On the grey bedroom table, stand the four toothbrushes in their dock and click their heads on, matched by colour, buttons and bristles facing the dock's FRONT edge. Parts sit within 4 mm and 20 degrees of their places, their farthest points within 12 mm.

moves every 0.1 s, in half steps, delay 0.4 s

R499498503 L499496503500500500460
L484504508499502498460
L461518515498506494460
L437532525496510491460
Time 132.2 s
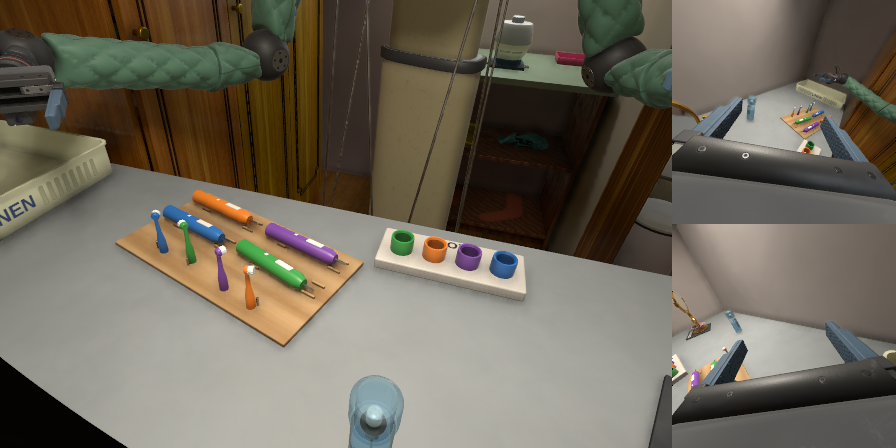C535 R398550367538513408407500462110e458560512 L591527344403507477477499597110e649551479

L417544530494516485468
L410550533493520481500
L408552534491522482500e492506475
R501496504 L406554535493522481500e488508475
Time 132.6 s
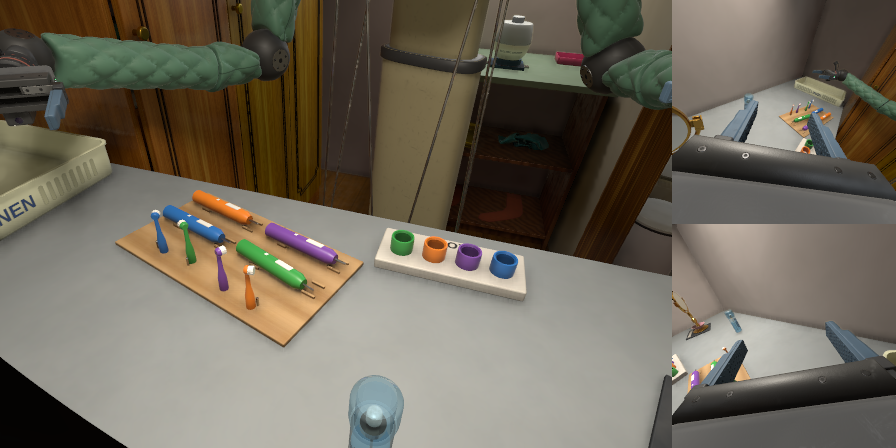C535 R398550367538513408407500462110e458559512 L586530345402510480480501598062e649551480

L404554535493520481500
L406552535492520480500
L407554537492522480500
L411554535493522481500
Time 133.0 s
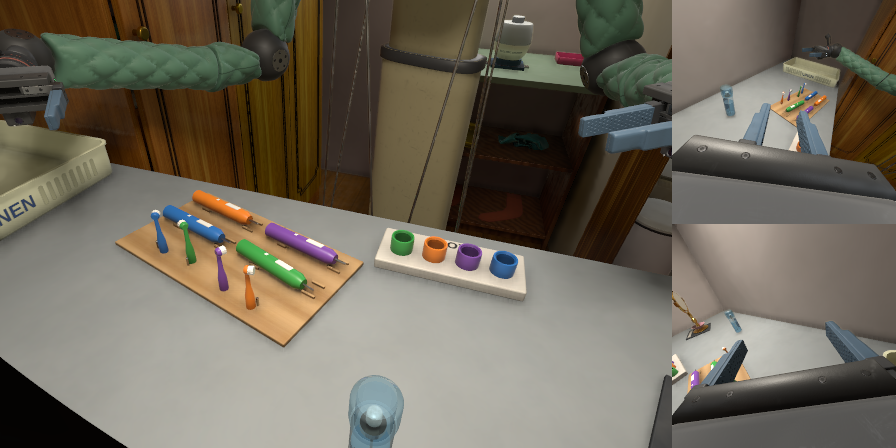C535 R398550367538513408407500462110e458559512 L567541352402521493495508600038e648551477

L408556534493520481500e476510456
L407556532493520481500e469512454
L410556533493520481500e469510450
L410556533492522480500e467510444
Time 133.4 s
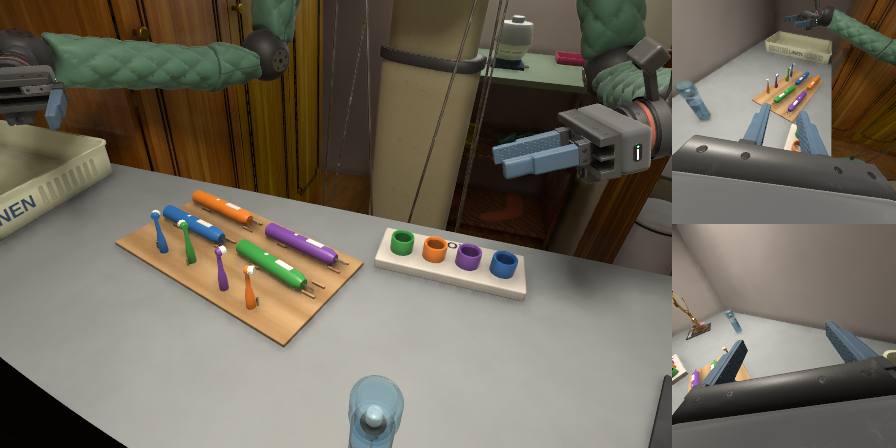C535 R398550367537513408407500462110e458560513 L547553359406534506511513599038e646552472

L410558533492522480500
L411558531492522480500
L412558528491520482500
L418558526491520482500
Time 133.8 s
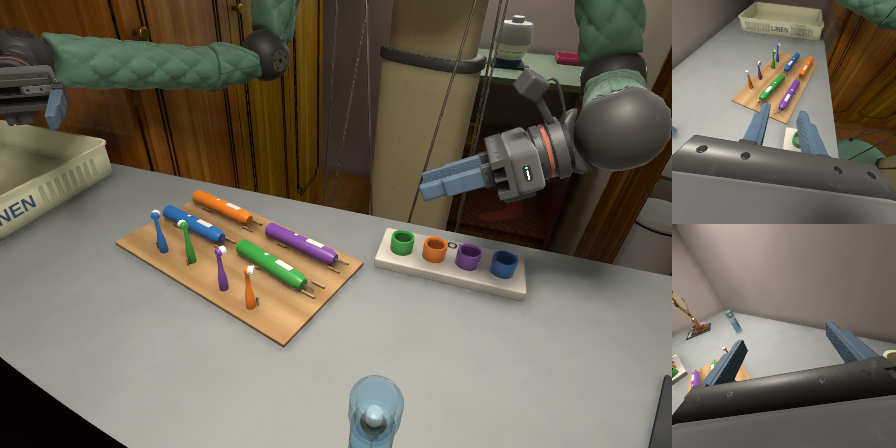C535 R398550367538513408407500462110e458560513 L528566365413547518527515595038e642554464

L420560527493520481500
L435554519494516485500
L451544513496510491500
L471528509
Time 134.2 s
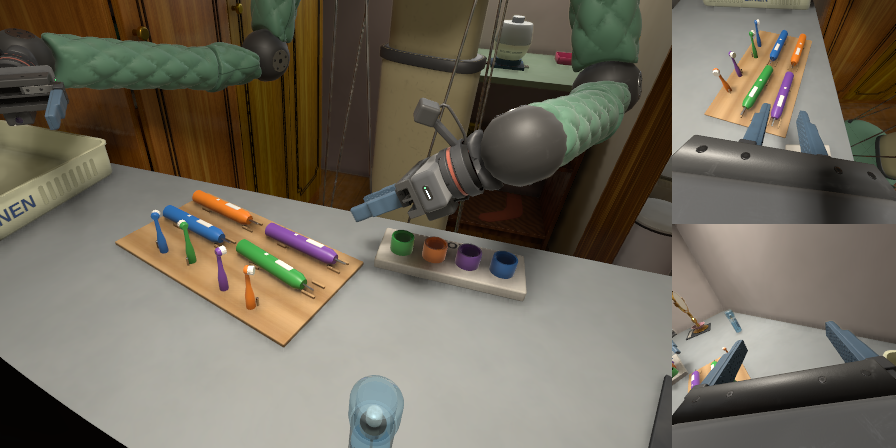C535 R398550367538513408407500462110e458560513 L509579371424559527544516588038e634556453

L490510506499502498500
hold
L501496502
hold
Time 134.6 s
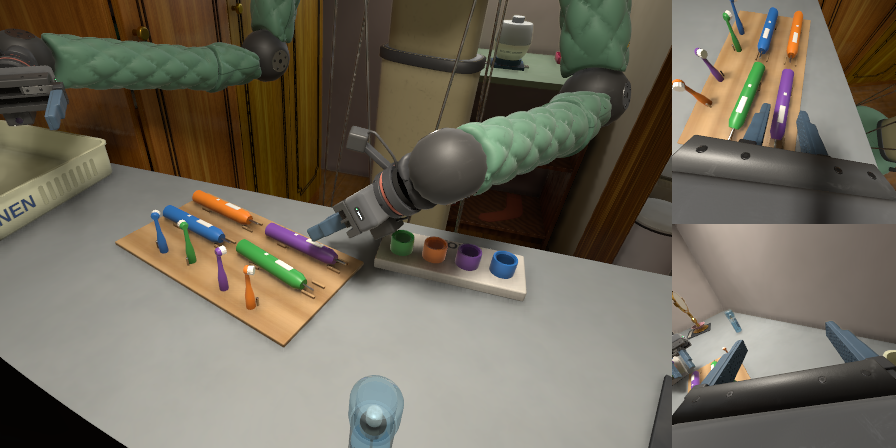C535 R398550367538513408407500462110e458560513 L496590374433567533554514583038e624558445

hold
hold
L499494503
hold
hold
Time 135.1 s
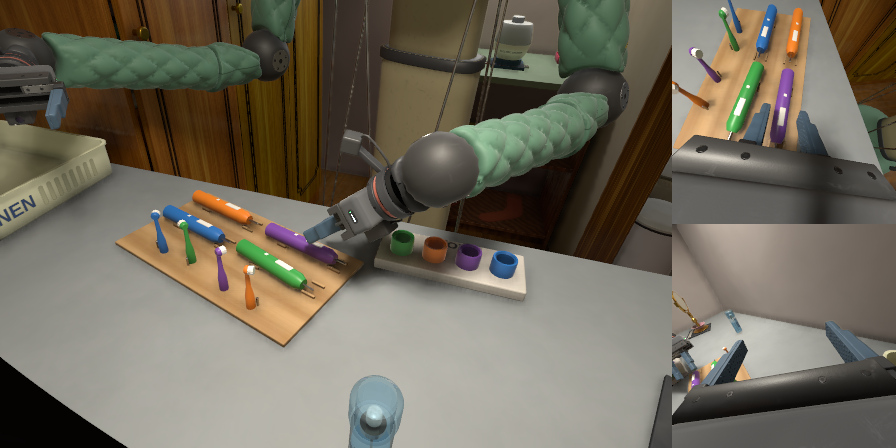C535 R398550367538513408407500462110e458560513 L496591374434567533555514582038e623558444

hold
Le484504504
Le468512521
Le450520537
Le441520541
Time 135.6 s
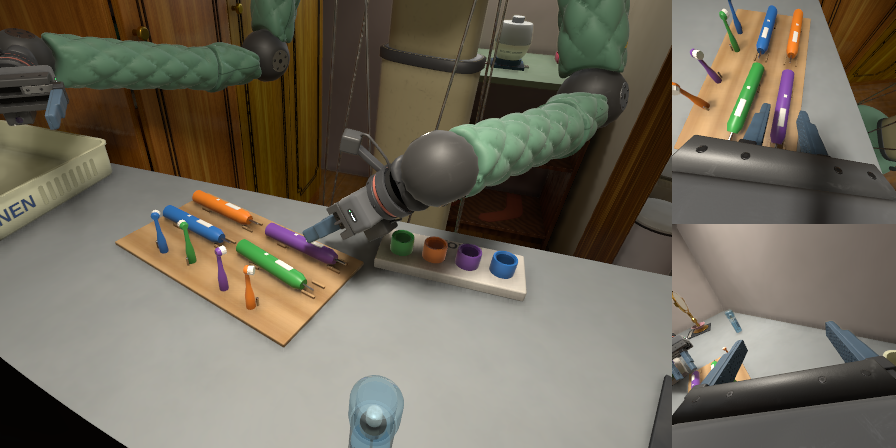C535 R398550367538513408407500462110e458560513 L496591374434567533555514583038e623558444

Le438518539
Le436516538
Le435514536
Le436512534
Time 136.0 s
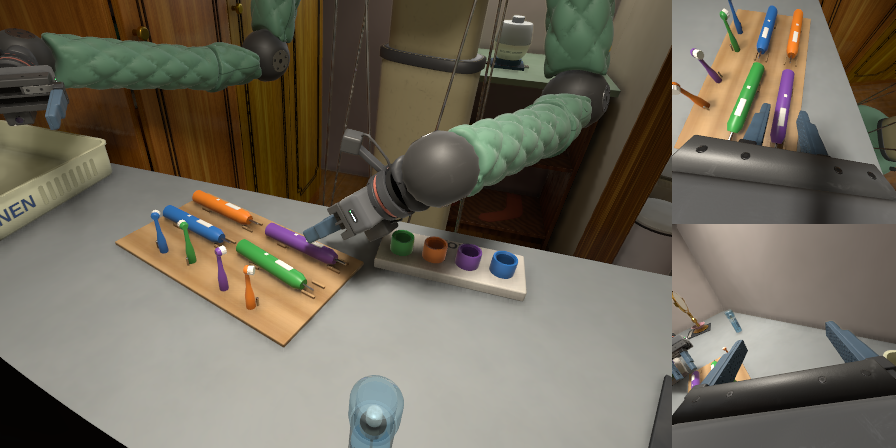C535 R398550367538513408407500462110e458560513 L496591374433567533555514583038e618560449

L501498502e442508527
Le466504511
hold
hold
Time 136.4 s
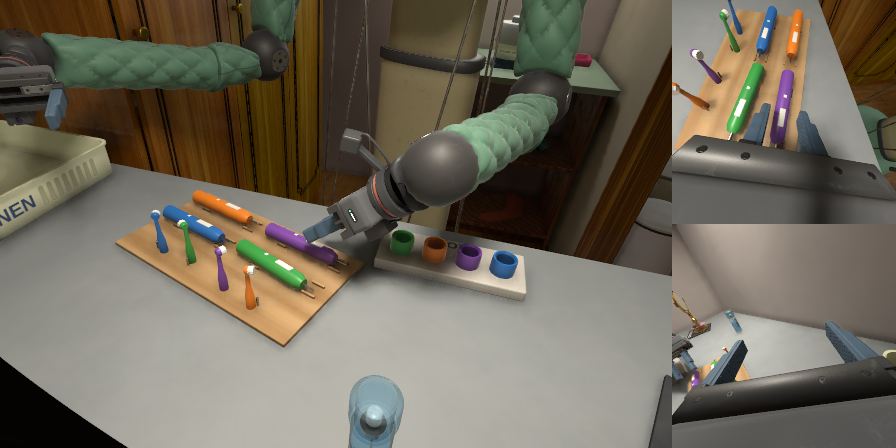C535 R398550367538513408407500462110e458560513 L496591374433567533555514583038e606564459

L494510502
L487522505
L485528506498500501500
L489526504
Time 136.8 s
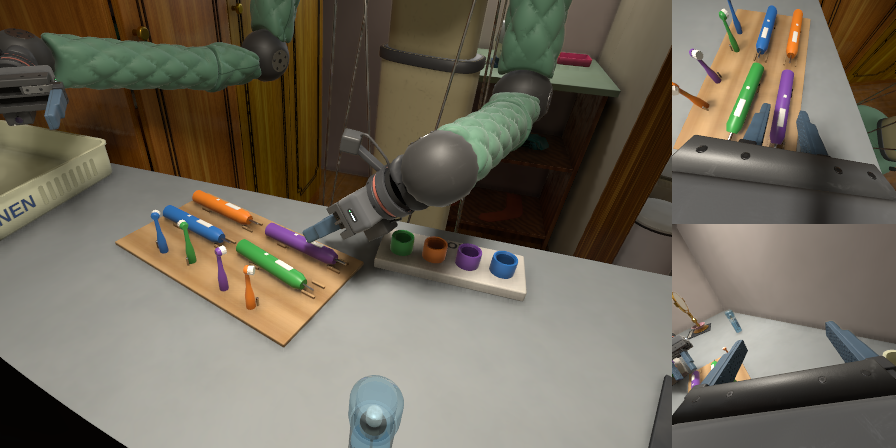C535 R398550367538513408407500462110e458560513 L495591375434567533555514583038e599565464

L493524503
L496518501
L501510502
hold
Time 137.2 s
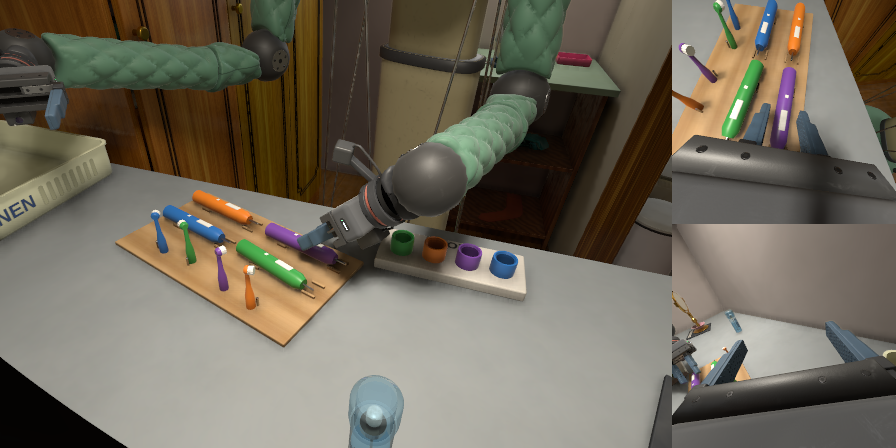C535 R398550367538513408407500462110e458560513 L493596375434567533555514582038e597565464

L503498501
L501498502500498500462
hold
L501496502500500500500
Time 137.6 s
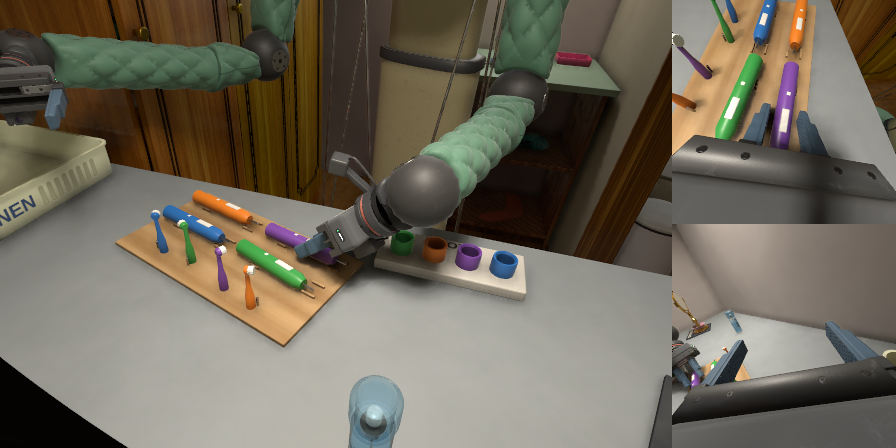C535 R398550367538513408407500462110e458560513 L492599375433567532555514582038e597565464

L502496499
hold
hold
L503486503497502499500
L508464503492504497500
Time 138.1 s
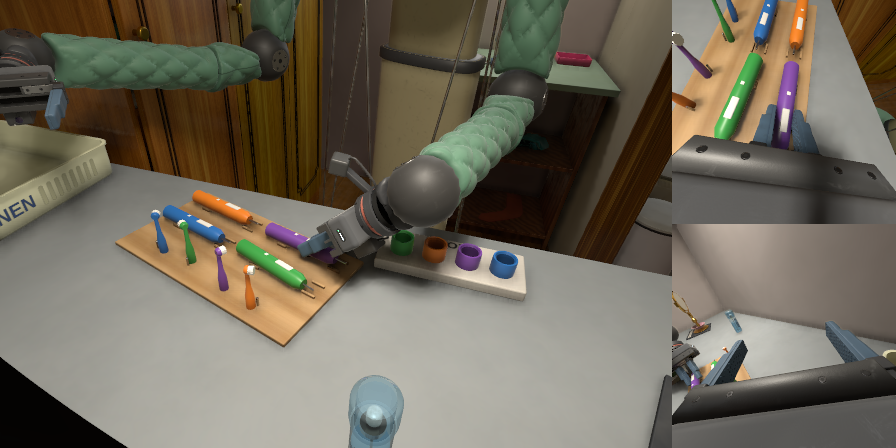C535 R398550367538513408407500462110e458560513 L492599375433567532554514583023e597565465

L516452502484508493500
L525456503477514490500
L534462504471518488500
L542466503469520486500
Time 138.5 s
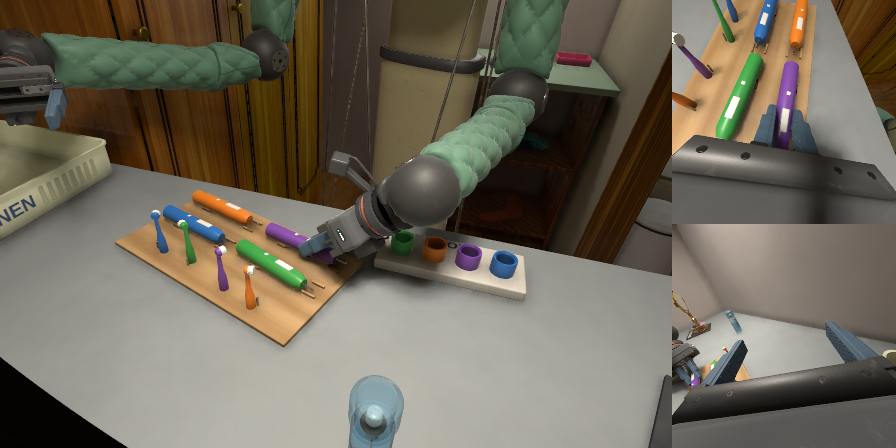C535 R398550367538513408407500462110e458560513 L492598375434568532555515582022e597565464

L545470506468520485500
L545474506468520485500
L547476505467520487500
L547476505467518487500
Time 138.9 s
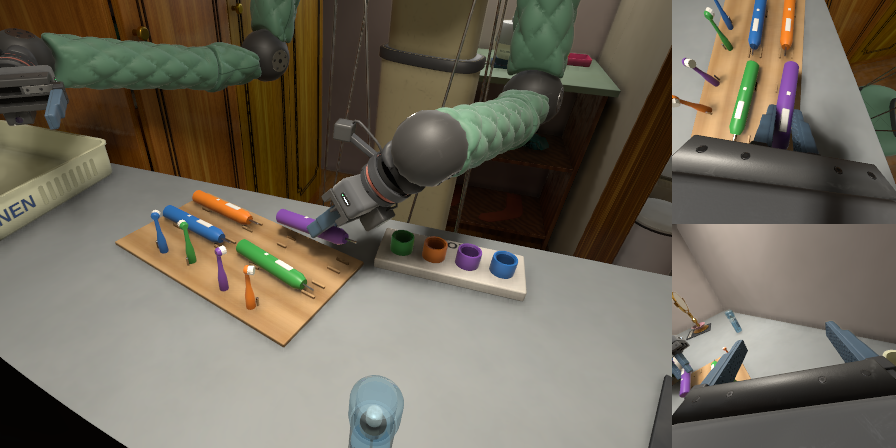C535 R398550367538513408407500462110e458560513 L497590376441577526563523574022e605564461

L550476506468518485500
L550478506468518485500
L549478504469518486500
L547480505469520486500
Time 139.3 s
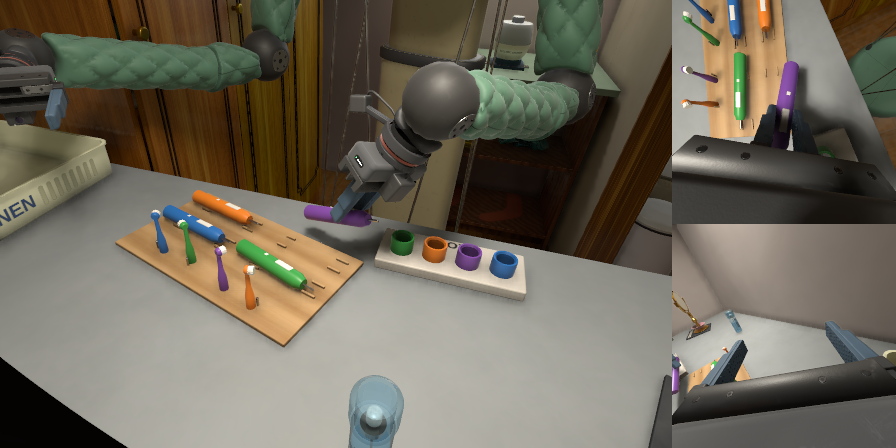C535 R398550367538513408407500462110e458560513 L506585376453587514576531558022e618561458

L549480504469520486500
L549482504469518486500
L549480504468518485500
L549478504468518485500
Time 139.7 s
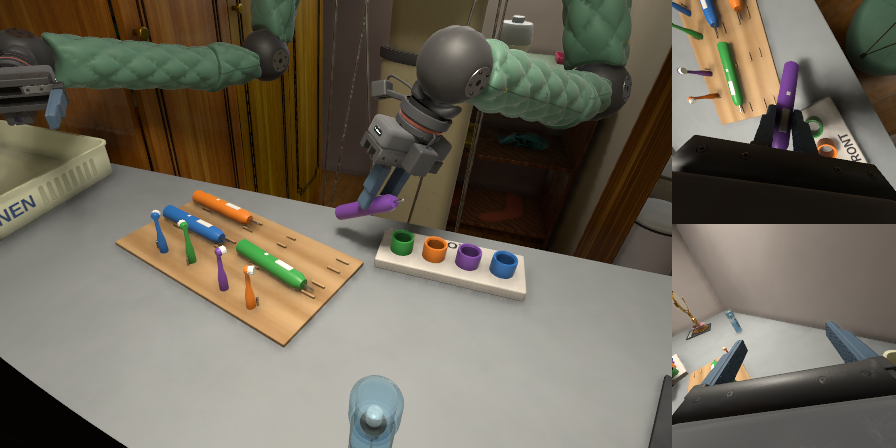C535 R398550367538513408407500462110e458560513 L517580377464593499585534539022e632557456

L548478502466518485500
L548480501469518486500
L549480500468520485500
L549480498468520485500
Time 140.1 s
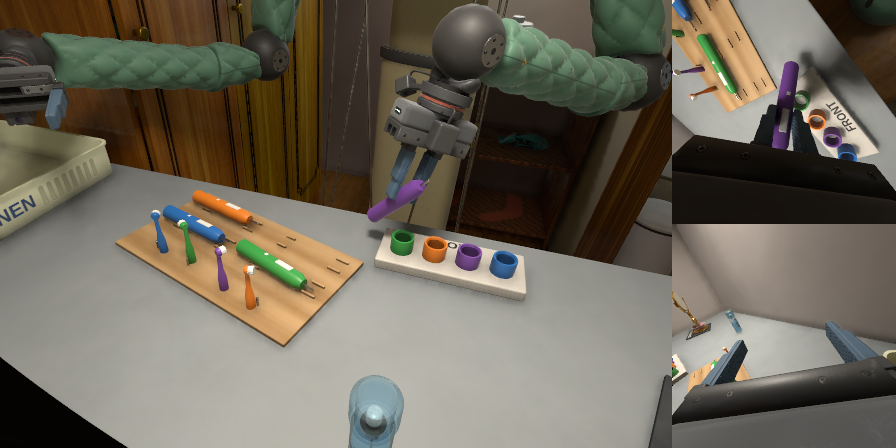C535 R398550367538513408407500462110e458560513 L527577377472594482593531519022e647551454

L550480495466518485500
L548482492467518487500
L546486486469518486500
L543488479469518486500e553452481
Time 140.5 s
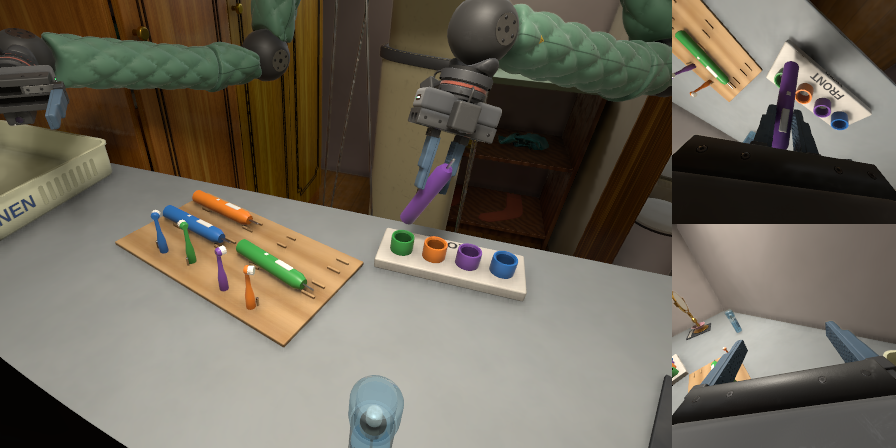C535 R398550367538513408407500462110e458560513 L537573377478590463597523500022e661543453

L534494472471516488500e539462478
L522500468479512489500e522476479
L509504473487508494500e506490483
L502500488493504498500e500496489
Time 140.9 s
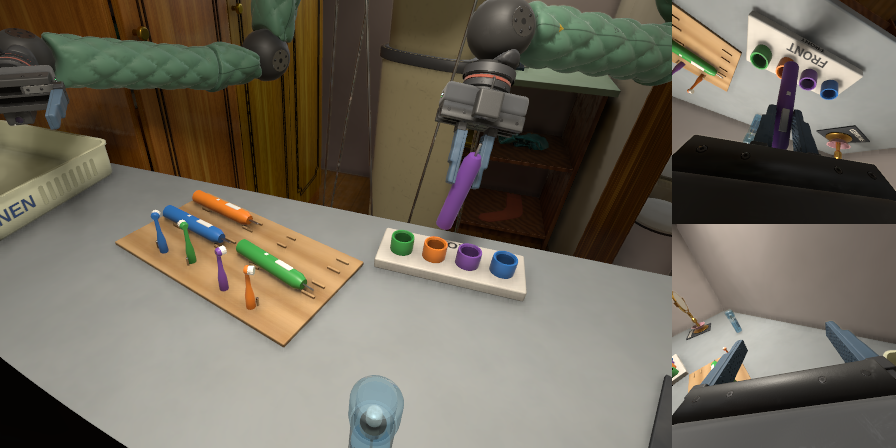C535 R398550367538513408407500462110e458559513 L548570375481582446598511482022e675532453

L502498499497500499500
hold
hold
L499504503
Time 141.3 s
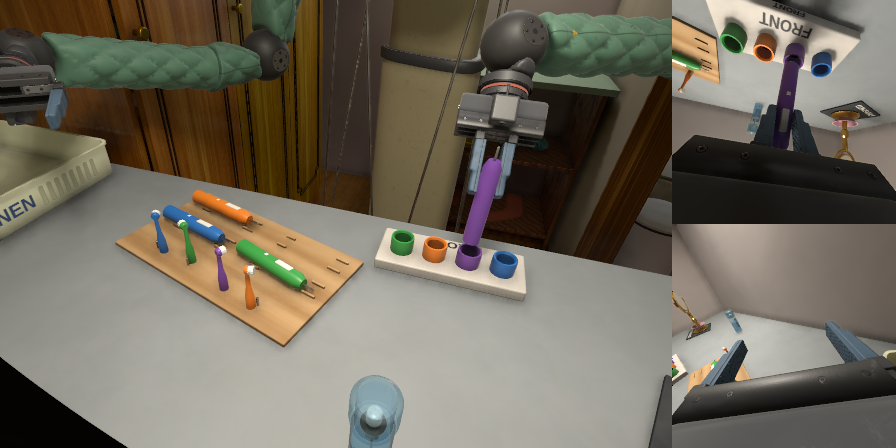C535 R398550367538513408407500462110e458560513 L553570368481574436596501472022e681526449

L499512503
L499518503
L499520503
L500522504
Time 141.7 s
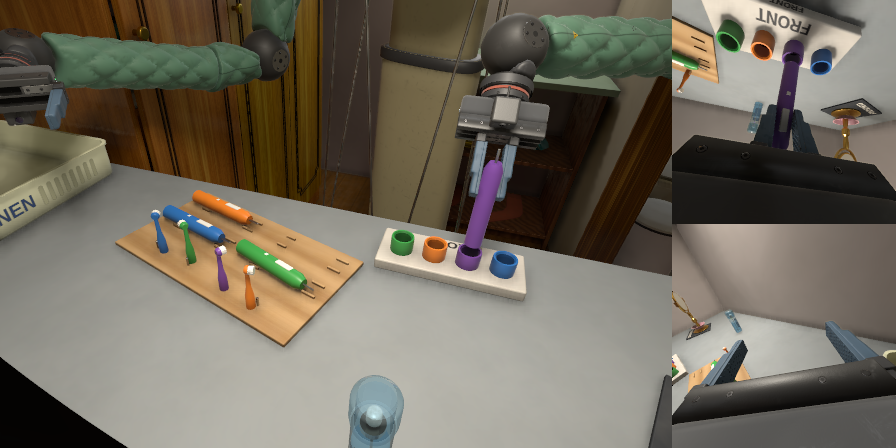C535 R398550367538513408407500462110e458560513 L553570368481573435596500472022e681526449

L500524504
L500522504
L499516503499500498515
hold
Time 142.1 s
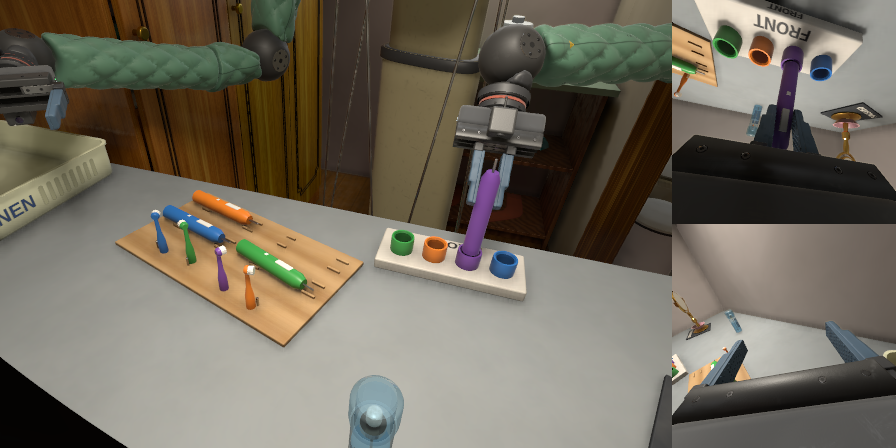C535 R398550367538513408407500462110e458560513 L553574368481573435596500472022e680527450

hold
hold
hold
hold
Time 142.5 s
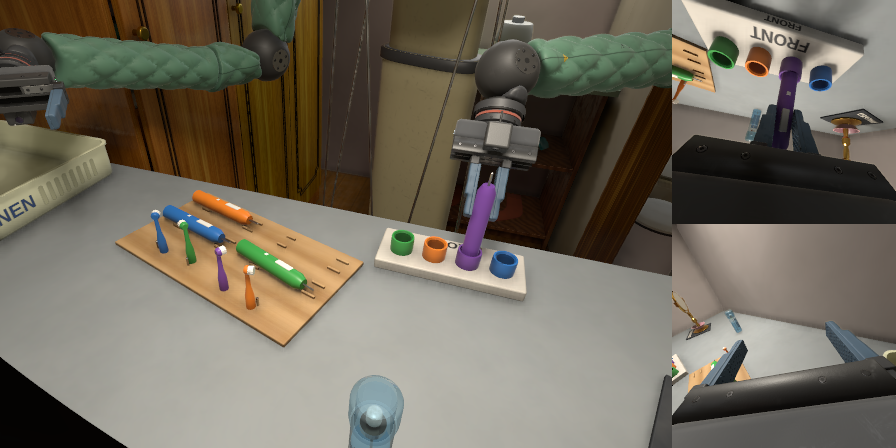C535 R398550367538513408407500462110e458560513 L553579368481573435596500472022e679528452

hold
hold
hold
hold
hold
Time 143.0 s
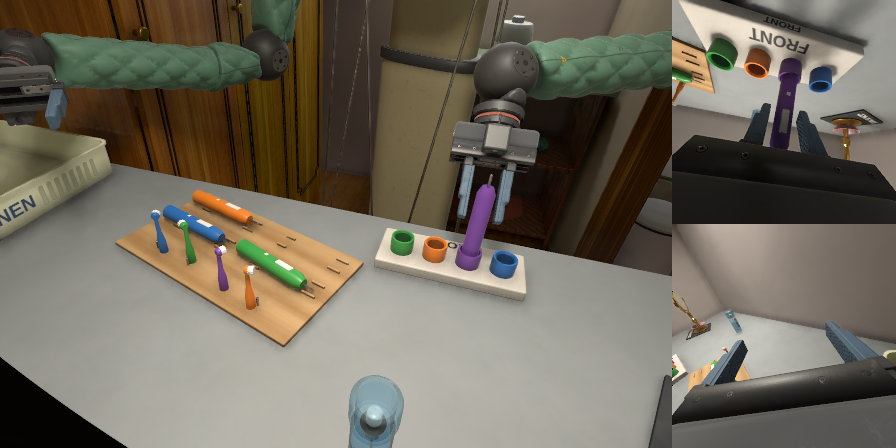C535 R398550367538513408407500462110e458560513 L553579368481573435596499472037e679529452

L507486528e509492505
L508474553501498502500e514490520
L485468570506496504500e492512529
L451470573510494505500e457544528
L417478552515490505500e417574513
L397490523518488508500e386588495
L389496492523486510500e371588478
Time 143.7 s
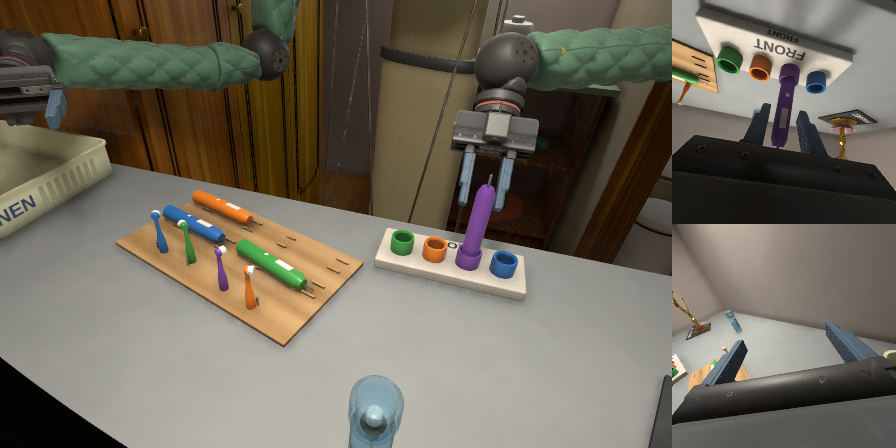C535 R398550367538513408407500462110e458559513 L554576375481574435596500473037e681527455

L394498475528486511500
R501496502 L407498466529484512500
L418496461530482512500
L430496463531482514500
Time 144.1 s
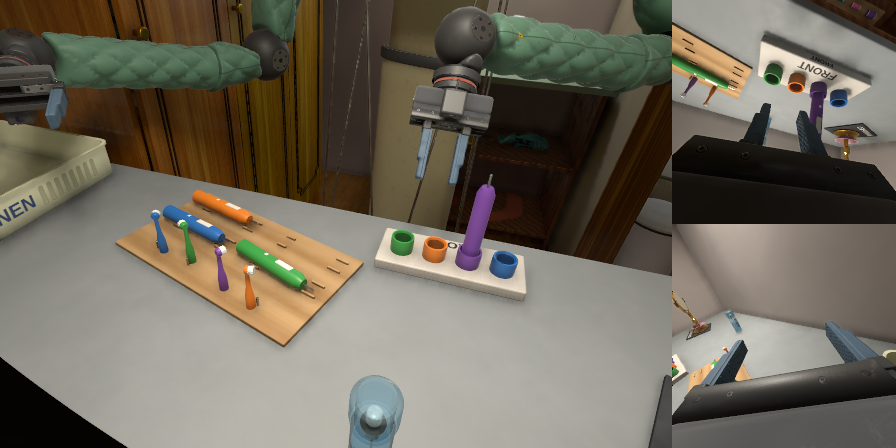C535 R398550367537513408407500462110e458560512 L536573383482580443598508481037e667540459

L439496464531482514500
L446500467531482514500e404526473
L450504470531482514500e408522474
L456508474531482514500e412518483
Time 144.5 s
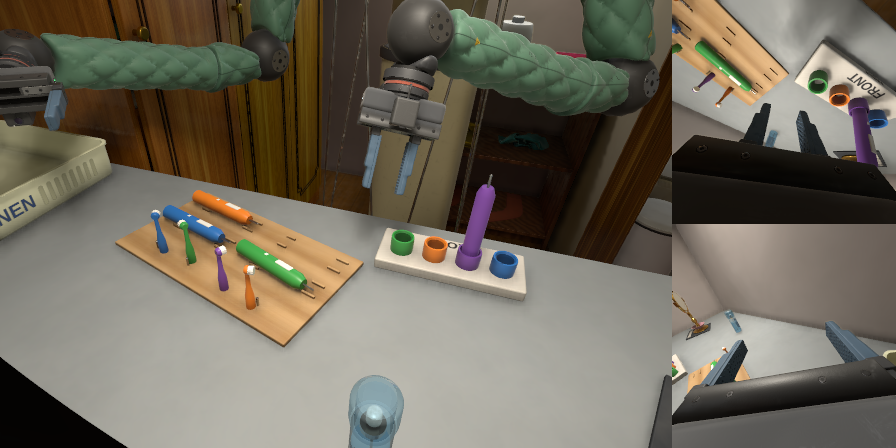C535 R398550367538513408407500462110e458560513 L517573375481589459598519496037e640554453

L457510478533482513500e414516489
L462512480533480513500
L466514485530480512500
L470516488529482512500
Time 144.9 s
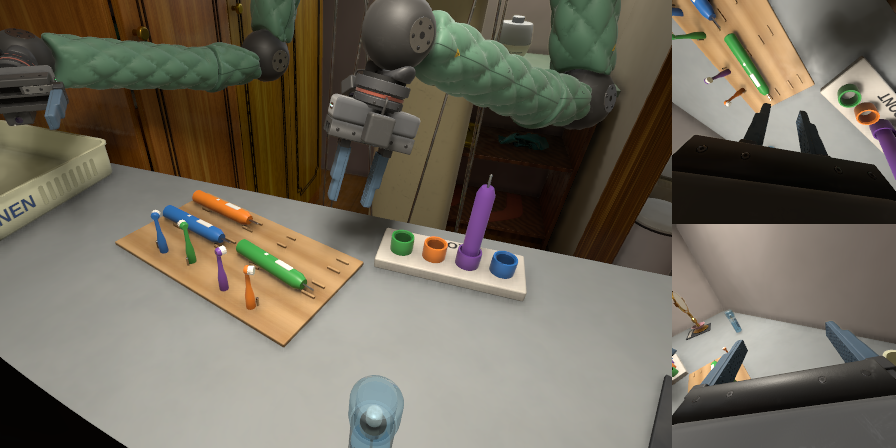C535 R398550367537513408407500462110e458560513 L506574368476594477595527514037e620560449

L472518489530482512500
L473520491531482514500
L476518492531480514500
L479520495531480514500
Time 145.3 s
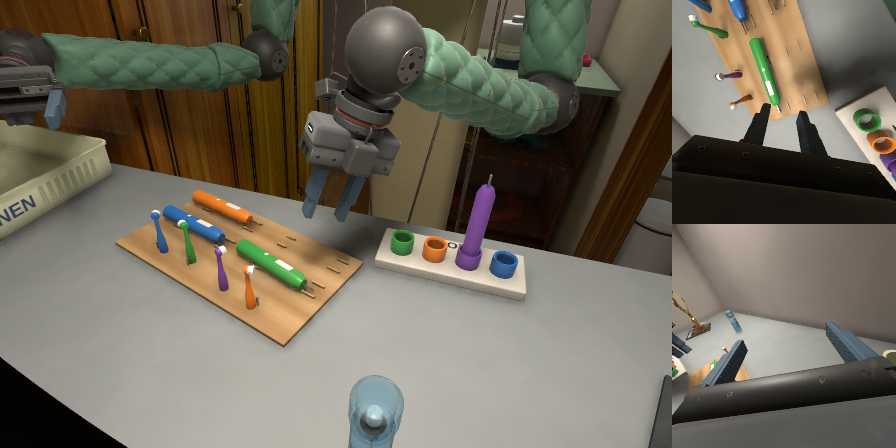C535 R397550367538513408407500462110e458560513 L497577364470595496589530533037e604563448

L480518497531482514500
L482518498531482514500
L485518500530482512500
L486520501530482512500
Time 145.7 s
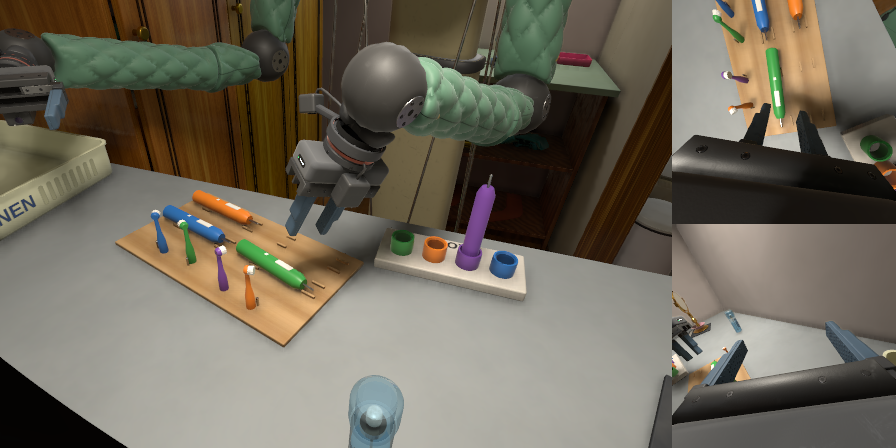C535 R397550367538513408407500462110e458560513 L492582362460591512581528552037e592564450

L486520501529482512500
L487520501523486510500
L489518500517490506500
L496510500510494503500
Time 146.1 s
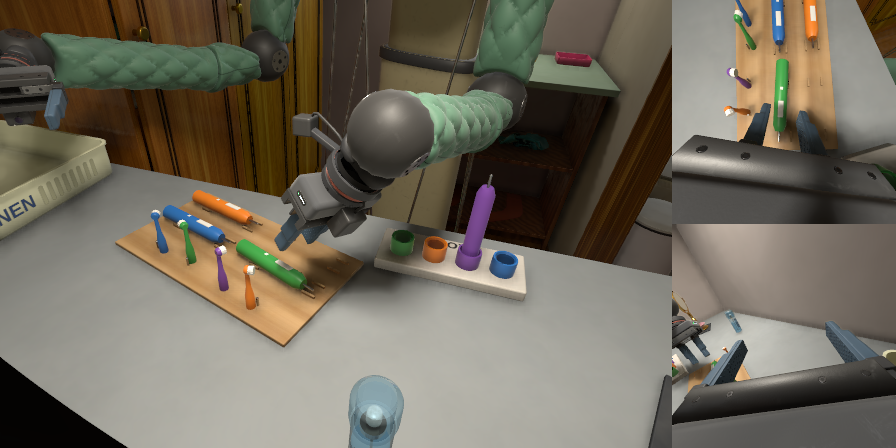C535 R397550367538513408407500462110e458560513 L488587361449582527570521568037e581564453

hold
hold
hold
hold
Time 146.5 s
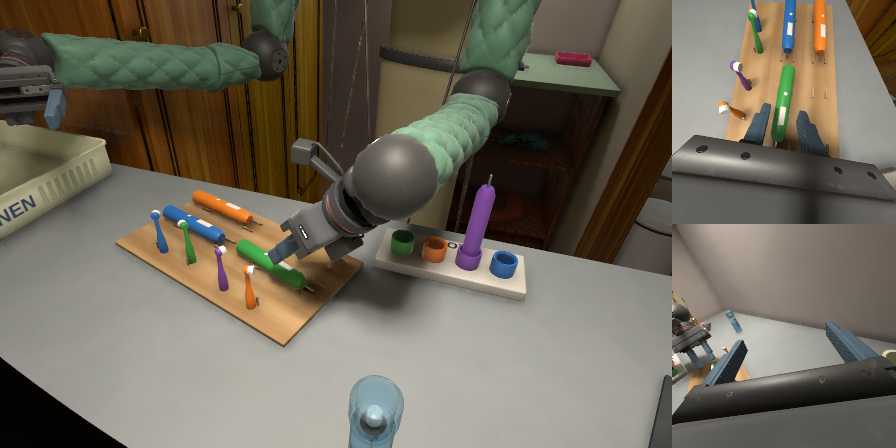C535 R397550367538513408407500462110e458560513 L485591361442574534563514577037e574564455

hold
L504498499
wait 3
L494508507
L487518510
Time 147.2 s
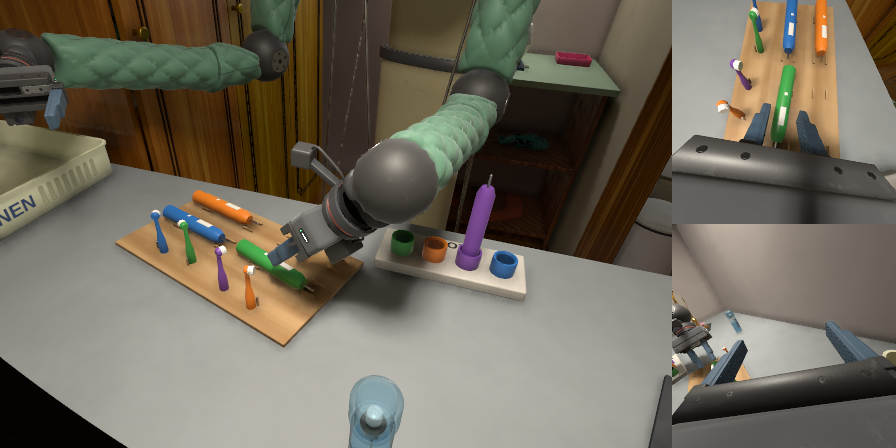C535 R397550367538513408407500462110e458560513 L485591361442574534562514577037e574564455

L485526510
L488526507498500501500
L493522505
L498518501
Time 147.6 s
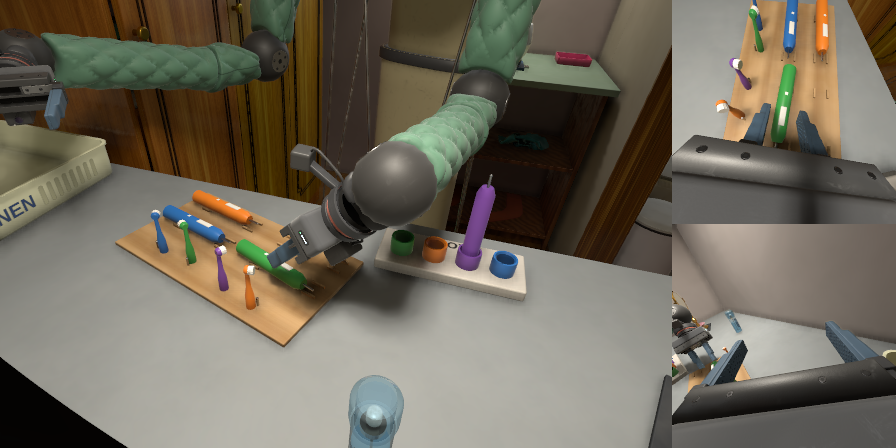C535 R397550367538513408407500462110e458560513 L484593362441574534562514577037e574564455

L502510499
L502502499
hold
L501496502500500500463
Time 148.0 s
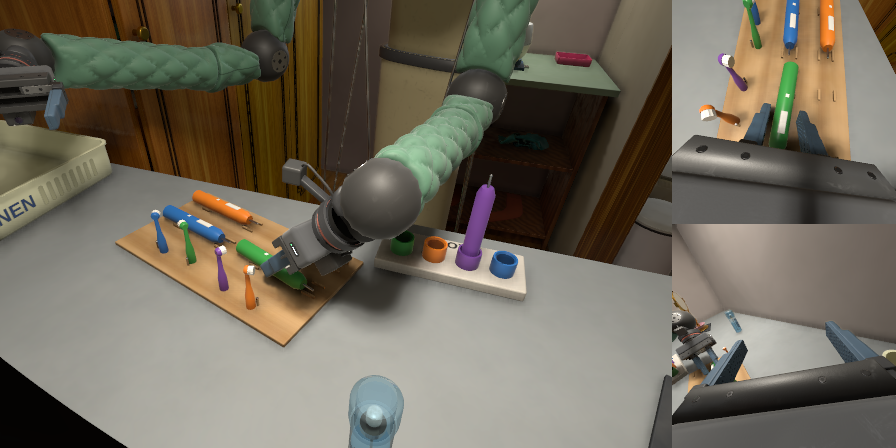C535 R397550367538513408407500462110e458560513 L482598363441574534562514577037e573564456

hold
hold
L503498501
hold
hold
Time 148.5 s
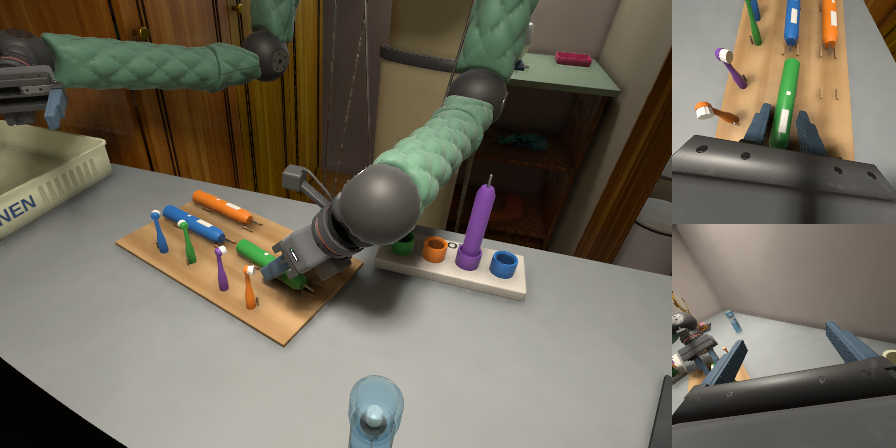C535 R397550367538513408407500462110e458560513 L482599362441574534562514577037e573564456

L503486501497502499500
L505468502492504497500
L512456502485508495500
L519458505477512492500
L524464508470516488500
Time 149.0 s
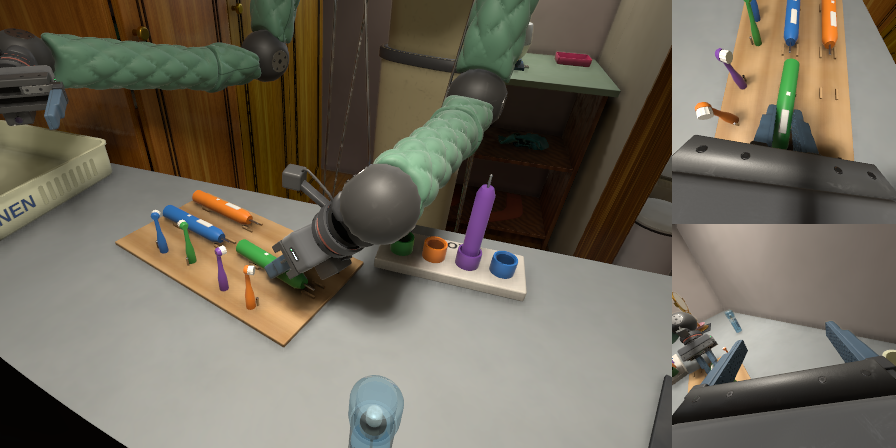C535 R397550367538513408407500462110e458560513 L482599362441574534562514577022e573564456

L530468510467518487500
L530472512470518488500
L534472510467518487500
L534474510467518487500
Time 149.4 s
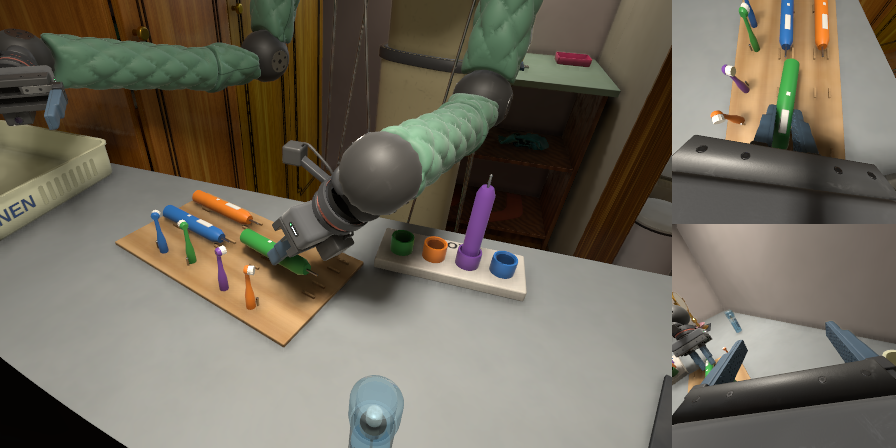C535 R397550367538513408407500462110e458560513 L484592363446579529567519572022e577564456

L535476512468518489500
L537478511470516488500
L537480513469516486500
L537478511467518487500
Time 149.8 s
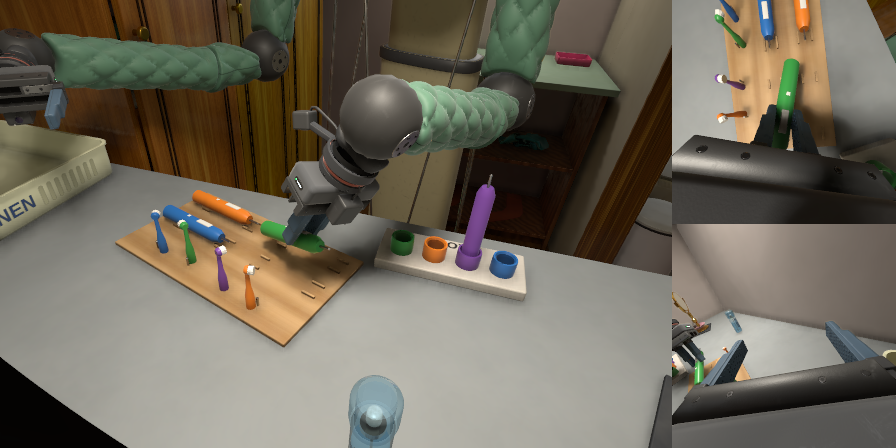C535 R398550367538513408407500462110e458560513 L490586365457589515578528557022e588565455

L537478511467518487500
L537480511470518488500
L537480513469518486500
L538480515467516487500
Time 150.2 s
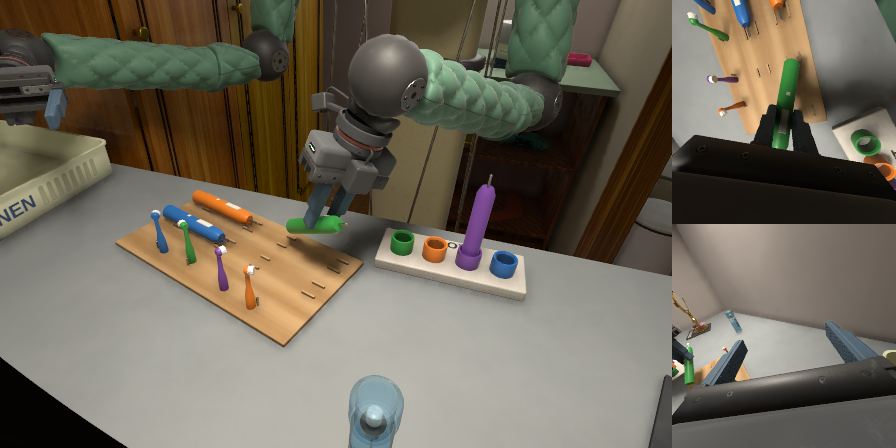C535 R398550367538513408407500462110e458560513 L497582367467594498586532539022e601564455

L537478513467516487500
L537480513467518487500
L537480513467518487500
L537482513468518489500
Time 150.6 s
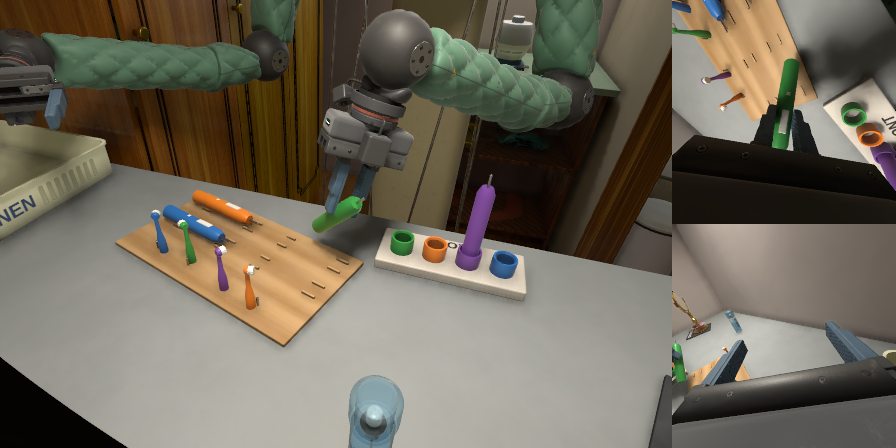C535 R398550367538513408407500462110e458560513 L505578369474594480593530520022e615562455

L537480513467518487500e567474491
L537480513467516487500e567470489
L537482513469516486500
L537484511470516488500
